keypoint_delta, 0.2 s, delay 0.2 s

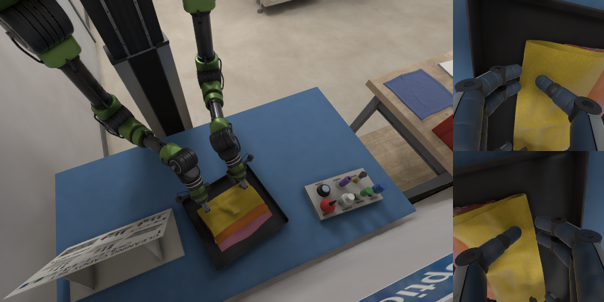R -115 876 227, 7 99 -12, -46 14 87, 17, tips 0 -17 145, 12 16 146, -12 16 147. L 25 878 314, 8 99 -12, 58 -14 -80, 16, tips 0 17 146, 12 -16 146, -12 -16 147. Base. Camera 1738, -2 88 47, 100 3 0

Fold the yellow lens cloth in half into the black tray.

R499497502502499495495500508t500496500i500504500m500504500 L499497503503498493494501506t500503500i500496500m500497500 B500500500
